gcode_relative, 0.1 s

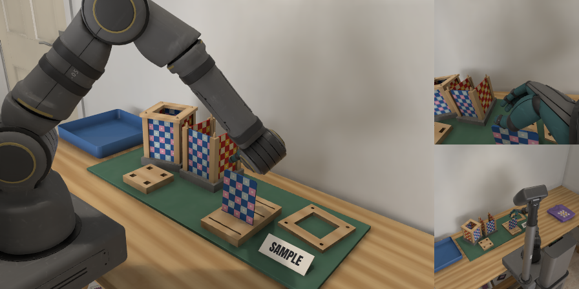R 466 -125 175, 10 78 -61, 99 -14 -1, 18, tips 13 24 105, 18 55 106, 4 55 106. Base. Camera -167 -582 559, 71 58 -41, 64 -77 3

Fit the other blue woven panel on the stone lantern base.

G91 G1 X-1.0 Y0.1 Z-6.5 A0.1 B0.4 C0.3 S18.1
